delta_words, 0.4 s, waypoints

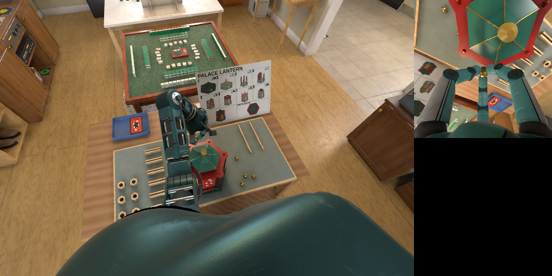R -43 656 428, 2 100 0, -96 1 -29, 12, tips 0 -13 152, 14 8 152, -12 7 152. Base. Head -37 57. Camera 893, 0 84 54, 100 0 0

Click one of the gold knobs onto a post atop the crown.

R left 32 down 12 near 10 cw 1 tipleft 1 close 12t500510495i487492493m511494494 B500500499
